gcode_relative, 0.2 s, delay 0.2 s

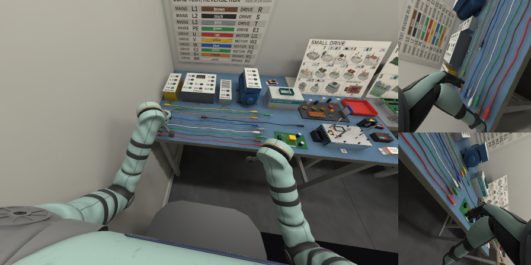R 390 -256 77, -12 -42 -90, 96 -27 0, 81, tips 13 -10 103, 18 89 104, 3 90 105. L 477 232 105, 4 31 -95, -99 17 1, 81, tips 13 10 103, 18 -89 104, 3 -90 105. Base. Head 8 49. Camera 121 12 584, 57 10 -82, 15 -99 -1

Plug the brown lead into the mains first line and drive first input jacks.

T2 G91 G1 X5.9 Y1.0 Z-2.0 A1.8 B-0.4 C-1.1 S80.6
